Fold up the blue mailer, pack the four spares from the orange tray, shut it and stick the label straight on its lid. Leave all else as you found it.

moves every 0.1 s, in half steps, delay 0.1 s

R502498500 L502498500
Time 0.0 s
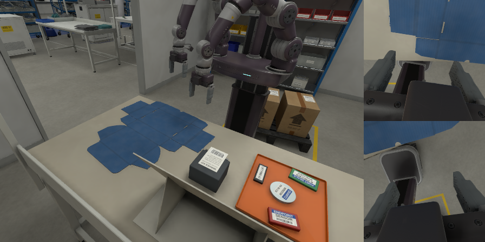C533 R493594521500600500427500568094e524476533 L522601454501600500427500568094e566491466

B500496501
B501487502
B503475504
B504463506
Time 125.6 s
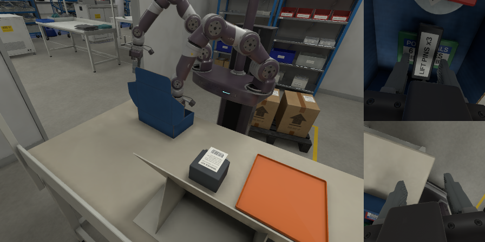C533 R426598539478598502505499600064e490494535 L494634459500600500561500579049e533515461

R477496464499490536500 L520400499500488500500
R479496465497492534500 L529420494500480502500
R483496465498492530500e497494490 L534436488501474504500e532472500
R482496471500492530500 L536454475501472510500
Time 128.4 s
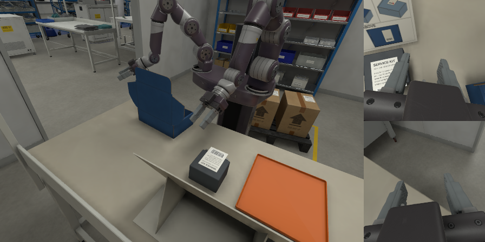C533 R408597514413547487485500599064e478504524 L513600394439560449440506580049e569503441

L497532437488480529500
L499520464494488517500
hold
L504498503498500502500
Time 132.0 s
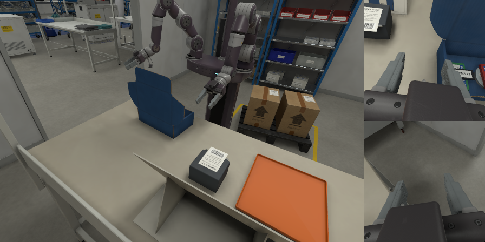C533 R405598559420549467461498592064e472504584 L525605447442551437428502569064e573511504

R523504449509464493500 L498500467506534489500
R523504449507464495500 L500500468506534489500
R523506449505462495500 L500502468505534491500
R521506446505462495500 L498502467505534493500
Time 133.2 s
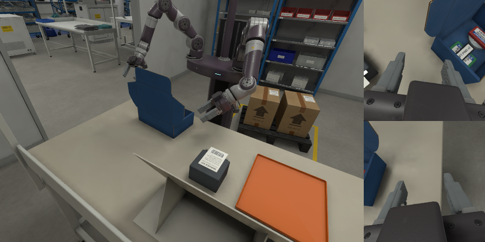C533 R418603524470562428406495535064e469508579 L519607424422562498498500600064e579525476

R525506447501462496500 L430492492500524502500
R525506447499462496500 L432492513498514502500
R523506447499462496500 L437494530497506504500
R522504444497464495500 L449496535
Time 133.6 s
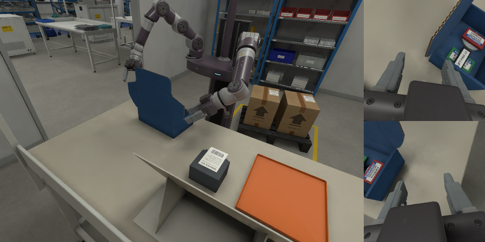C533 R422604511493563423400497507064e465514574 L504606422423562514517499599064e571538472

R518502440497464495500 L470496524
R511500433498464498500 L493496509500500500500
R502496426498464498500
R499492421498466500500
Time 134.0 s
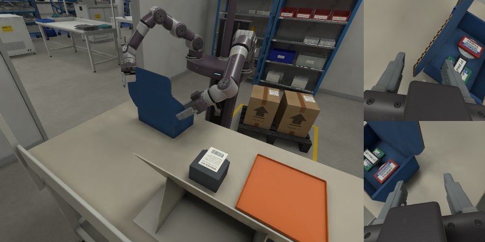C533 R425605498515563424402500480064e462524566 L497605427423562514518500598064e567536474

R512492427498474500500
R529494435498482500500
R544494447
R548496460
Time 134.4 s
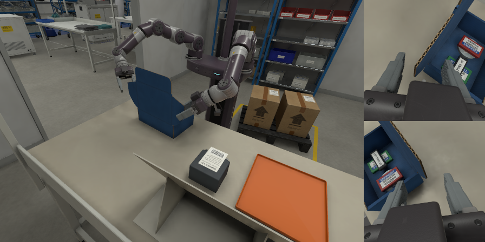C533 R427604481532562428408501460064e460537557 L497605426423562514518500598064e567536474

R531496478 L502498502
hold
hold
hold
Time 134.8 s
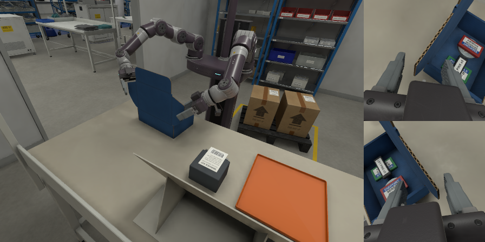C533 R433604475532562428408500460064e463536554 L497605426422562514518500598064e567536474

hold
hold
R504496503
R503496505 L502496502
hold
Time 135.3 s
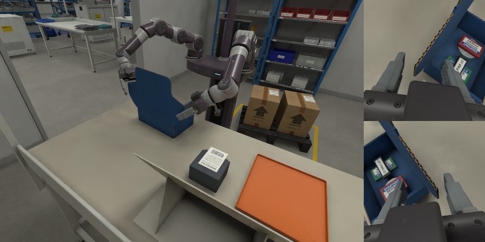C533 R433604475532562428408500460064e463535554 L497605426423562514518500598064e567536474

hold
hold
R499498504500498500460 L503498508500498500460
R501498506500498500460 L504498515500498500460
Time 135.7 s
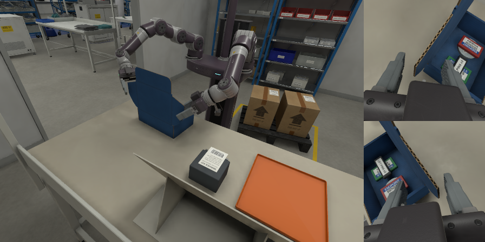C533 R433604476532562428408500460063e463535554 L497605427423562514518500598063e567536474

R507498511500498500460 L504498517500500500460
R513496512500498500476 L506498517500500500476
R517496510 L505498519
R517496510500504500500 L508498517500496500500
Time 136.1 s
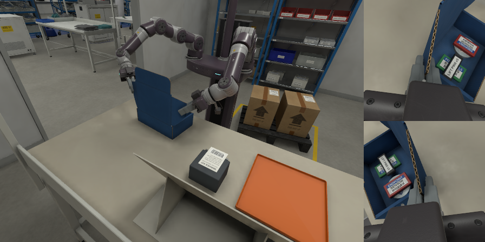C533 R435604478533562429409500458006e463533555 L498605430422562513517500599006e568532476

R517496506500518500500 L503498519500484502500
R520496505500530500500 L500498518500470500500
R520496503500536500500 L497498520500464500500
R520496501500538500500 L497498522500464500500
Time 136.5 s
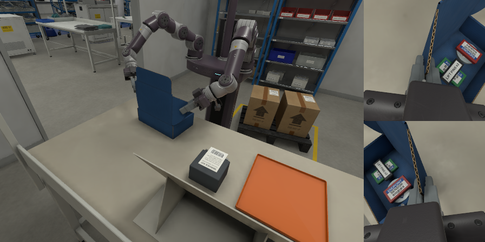C533 R437604479520562424403500474006e467526556 L499605432421561500500500600006e568526479

R520498501500538500500 L495498520500464498500
R520498499500536500500 L495500520500464498500
R518498498500536500500 L495500520500464500500
R519498497500536500500 L493500519502464500500
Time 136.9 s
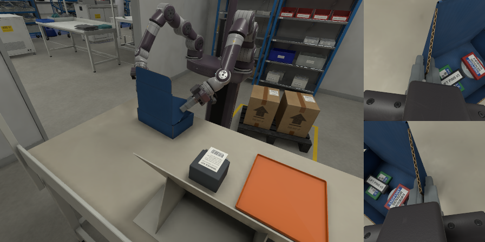C533 R440604479494561421400499507006e477516556 L499605436425561474467501594006e566517490

R519496497500536500500 L491498519502466500500
R517496496500536500500 L491498519500464500500
R517498496500538500500 L492498517500464500500
R515498496500538500500 L490498517502464502500
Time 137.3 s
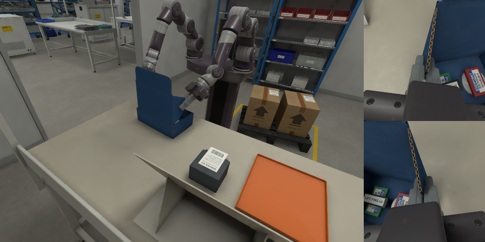C533 R444604479472561426406500535006e485512553 L497605439436562454442501581006e562515499

R515498496500538502500 L490498515502464502500
R513498494502538502500 L488498514500464502500
R513496494502538502500 L488498514500464500500
R513498496498536502500 L490500515498466502500
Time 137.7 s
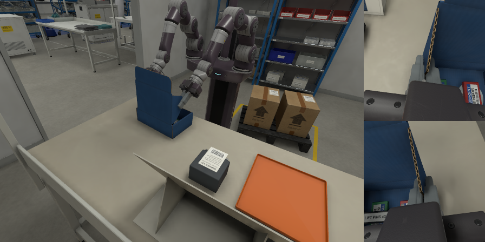C533 R446604477454562436418500558006e492511549 L495605441449562440424500565006e559516505

R513504506487522508500 L500506516488478511500
R516510516475506517500 L511512520477492519500
R519512521471500522500 L515514522471498522500
R519514521471500522500 L515516522469498522500
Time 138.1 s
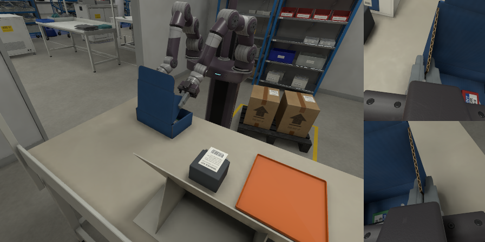C533 R449606479442550435426501567006e497514544 L496607444452550428416498554006e554519509

R518518519471500522500 L513522520469500522500
R516518516469500522500 L514522518469500522500
R514520516469500522500 L512524518471500522500
R514520516471500522500 L512524518471500522500
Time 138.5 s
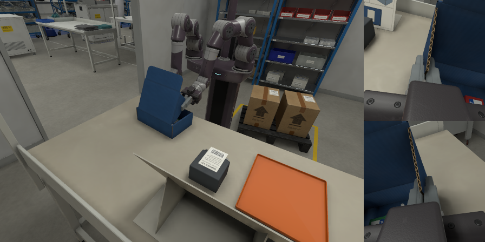C533 R452610482435524428426504567006e496527537 L499611448447524419416497554006e550531509

R512518514473498521500 L512524516473500521500
R511516512477498517500 L510520514477500517500
R507510507486500510500 L505512511484500512500
R503502505 L503504506
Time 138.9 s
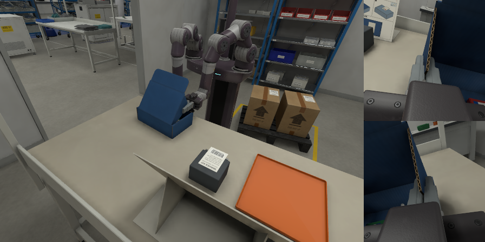C533 R454615485434501425425505566006e495545532 L501616450445502417417495555006e546546508

hold
hold
R500496500500500500540
R500496500500500500540
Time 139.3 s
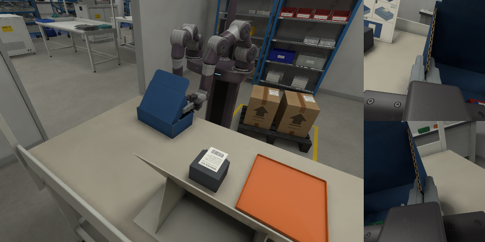C533 R454615485434500425425505566021e495547531 L501616451445500417417495555006e545549508

R502498500500500500540
R502500502500500500516 L500498502500500500500
hold
R500498502
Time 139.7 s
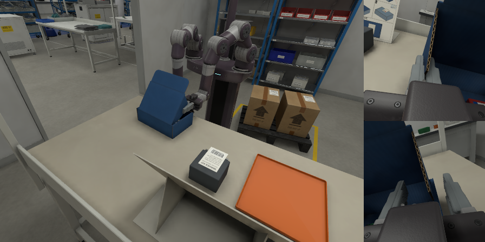C533 R454615485434500425425505566062e495547531 L501616451445500417417494555006e545549508

R505496507
R530494534502500500500
R552490562507498505500
R550480559517494510500
R533472541524490517500
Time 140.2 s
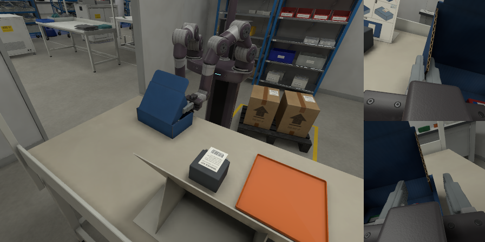C533 R460614492434502425425502566062e498545531 L501616451445500417417494555006e545549508

R519468527528488520500 L504498501497506495500
R514466518528488520500 L506498499493512493500
R512466514528488520500 L506500497493512493500
R510466514527486522500 L506498497495510493500
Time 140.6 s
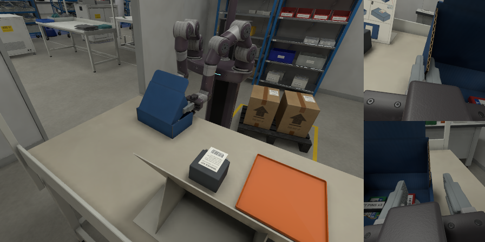C533 R466607499440510420421477556062e498532536 L501616450439500420420499561006e548549505

R510466514525486522500 L506498499497506495500
R508466513526486520500
R510464514526484520500
R511464512525484522500
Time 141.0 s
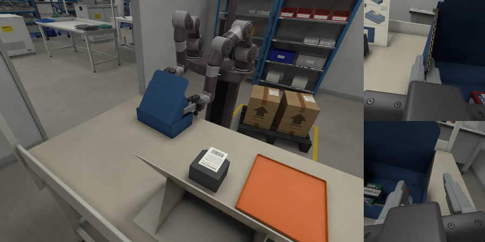C533 R468600501447518417421455541062e497520544 L502616450436500423423503564006e549549503

R513464508523482521500
R514464502523482521500
R519462497523480521500
R522460489521478521500
